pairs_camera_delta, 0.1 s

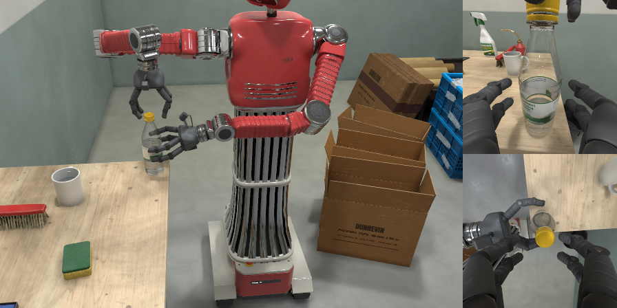R -252 -134 1301, -2 85 53, -100 2 -6, 61, tips 18 -39 147, 18 38 147, -18 38 147, -18 -38 147. L -255 -27 1347, -97 26 -2, -15 -52 84, 91, tips 18 54 147, 18 -54 147, -18 -54 147, -18 54 147. Camera 790, 1 -85 -53

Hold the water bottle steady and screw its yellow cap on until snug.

R: position x=-1 y=-16 z=-11 rotation rx=-0.2 ry=-0.1 rz=+0.1 grip=+1 thumb thumb_x=+0 thumb_y=+0 thumb_z=+0 index index_x=+0 index_y=+0 index_z=+0 middle middle_x=+0 middle_y=+0 middle_z=+0 ring ring_x=+0 ring_y=+0 ring_z=+0 | L: position x=+19 y=-5 z=-1 grip=+1 thumb thumb_x=+0 thumb_y=+0 thumb_z=+0 index index_x=+0 index_y=+0 index_z=+0 middle middle_x=+0 middle_y=-1 middle_z=+0 ring ring_x=+0 ring_y=+0 ring_z=+0
